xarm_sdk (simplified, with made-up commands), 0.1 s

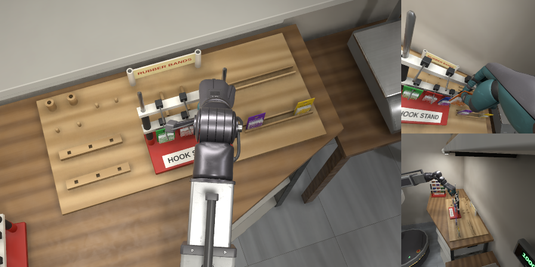R 663 -292 257, 5 -3 -100, 90 -42 6, 0, tips 17 44 120, 21 57 120, 6 37 87, -9 31 78, -18 32 70. Camera 230 -79 1324, 33 -15 -93, -39 -92 1
arm.set_servo_cartesian([662.5, -291.8, 257.0, 176.6, 0.6, 64.9])
arm.set_gripper_position(0)
arm.move_thumb(17.3, 44.1, 120.3)
arm.move_index(20.5, 56.5, 120.4)
arm.move_middle(6.2, 36.7, 86.6)
arm.move_ring(-8.5, 31.4, 78.3)
arm.move_little(-18.1, 32.1, 70.3)

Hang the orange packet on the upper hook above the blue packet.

arm.set_servo_cartesian([677.6, -293.1, 254.1, 176.5, 0.6, 64.9])
arm.move_thumb(17.2, 55.1, 115.1)
arm.move_index(20.1, 50.5, 118.3)
arm.move_middle(6.3, 36.3, 86.5)
arm.move_ring(-8.7, 31.4, 77.7)
arm.move_little(-18.1, 32.0, 70.6)
